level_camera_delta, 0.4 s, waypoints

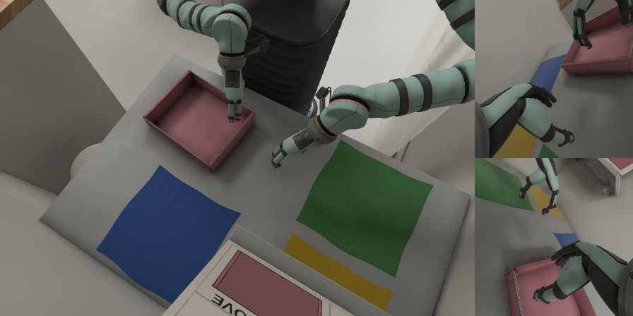R -22 691 416, 0 100 0, -7 0 -100, 59, tips 13 3 105, 18 76 105, 4 75 105. L 109 692 275, 0 100 0, 91 0 42, 59, tips 13 -3 104, 18 -75 105, 3 -75 105. Base. Camera 1598, -3 93 36, 100 3 0

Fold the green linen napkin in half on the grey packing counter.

R513500479501548500501t500500500i500500500m500500500 L552500475500444500501t500500500i500500500m500500500 B500500500
